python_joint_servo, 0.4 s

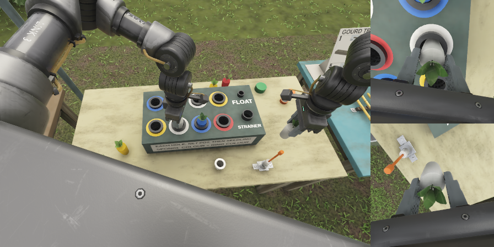R joints 99 32 -115 110 -69 0 69, 484 -235 203, 0 0 -100, 99 13 0, 37. L joints 92 20 -115 116 -67 -9 97, 423 149 152, 0 0 -100, -100 -4 0, 38. Torso joints 835. Base. Camera 112 20 727, 46 15 -87, 31 -95 0
right.servo_j([1.728, 0.562, -2.005, 1.928, -1.196, 0.006, 1.203])
right.gripper.move(0.037)
left.servo_j([1.601, 0.346, -2.012, 2.029, -1.170, -0.156, 1.688])
left.gripper.move(0.038)
torso.move(0.835)
base.move(0.000, 0.000, 0.000)

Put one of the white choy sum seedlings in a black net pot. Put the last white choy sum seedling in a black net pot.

right.servo_j([1.727, 0.562, -2.005, 1.926, -1.196, 0.005, 1.201])
right.gripper.move(0.034)
left.servo_j([1.553, 0.339, -2.027, 1.988, -1.151, -0.194, 1.654])
left.gripper.move(0.050)
